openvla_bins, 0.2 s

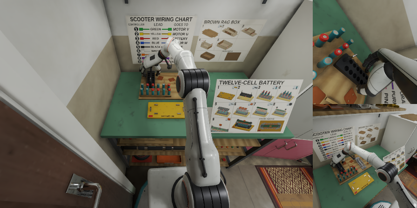R -42 -233 969, -1 37 93, -100 1 -1, 72, tips 22 20 176, 33 113 178, 9 113 178, -14 57 94, -31 56 85. Base. Camera 635, 0 -66 -75

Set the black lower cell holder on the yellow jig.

127 131 137 128 128 128 135 128 128 128 128 128 128 128 128 128 128 128 128 128 128 128 128 128 128
